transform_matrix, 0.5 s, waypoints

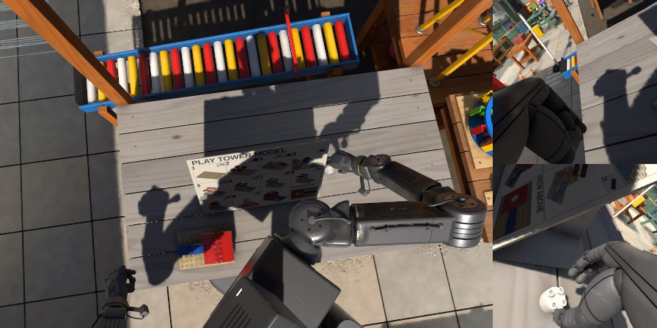R 48 -462 816, 1 1 -100, 99 17 1, 42, tips 13 12 104, 20 66 105, 5 66 105, -8 34 56, -18 33 50. L 370 194 917, -3 -20 -98, -88 47 -7, 0, tips 18 -37 68, 15 -39 104, 5 -37 62, -9 -34 55, -19 -32 50. Base. Camera 198 -124 1933, 9 -15 -98, -81 -59 1
right matrix: -0.167 0.986 0.009 0.048 0.986 0.167 0.006 -0.462 0.004 0.010 -1.000 0.816; gripper: 0.042; thumb: 0.013 0.012 0.104; index: 0.020 0.066 0.105; middle: 0.005 0.066 0.105; ring: -0.008 0.034 0.056; little: -0.018 0.033 0.050
left matrix: -0.471 -0.882 -0.026 0.370 -0.862 0.467 -0.200 0.194 0.188 -0.071 -0.980 0.917; gripper: 0.000; thumb: 0.018 -0.037 0.068; index: 0.015 -0.039 0.104; middle: 0.005 -0.037 0.062; ring: -0.009 -0.034 0.055; little: -0.019 -0.032 0.050
base: 0.000 0.000 0.000

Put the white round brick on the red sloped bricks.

right matrix: -0.168 0.986 0.000 0.051 0.986 0.168 0.001 -0.461 0.001 0.001 -1.000 0.794; gripper: 0.041; index: 0.020 0.067 0.105; ring: -0.009 0.034 0.056
left matrix: -0.471 -0.882 -0.029 0.370 -0.861 0.467 -0.201 0.194 0.191 -0.070 -0.979 0.917; gripper: 0.001; index: 0.014 -0.040 0.105; ring: -0.008 -0.034 0.055
